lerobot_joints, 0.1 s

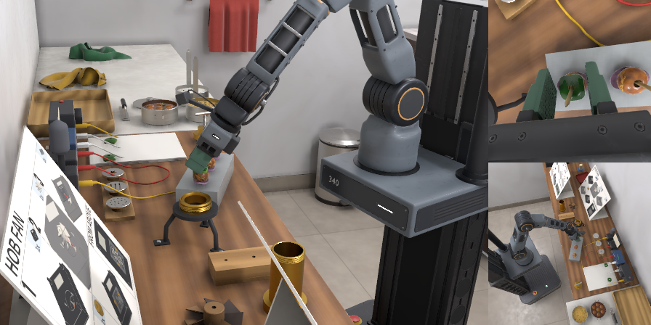R joints 6 19 119 129 -21 78, 527 -103 96, 42 -32 -85, -63 -78 -2, 37. Torso joints 485. Base. Camera 1089 912 576, -52 -77 -38, -84 55 3
{"j1.pos": 6.2, "j2.pos": 19.4, "j3.pos": 118.8, "j4.pos": 129.0, "j5.pos": -20.8, "j6.pos": 78.1, "grip.pos": 40, "t1.pos": 484.5, "forward.pos": 0.0, "left.pos": 0.0, "turn_left.pos": 0.0}

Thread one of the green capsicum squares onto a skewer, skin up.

{"j1.pos": 6.2, "j2.pos": 19.4, "j3.pos": 118.8, "j4.pos": 128.9, "j5.pos": -20.8, "j6.pos": 78.1, "grip.pos": 44, "t1.pos": 484.5, "forward.pos": 0.0, "left.pos": 0.0, "turn_left.pos": 0.0}
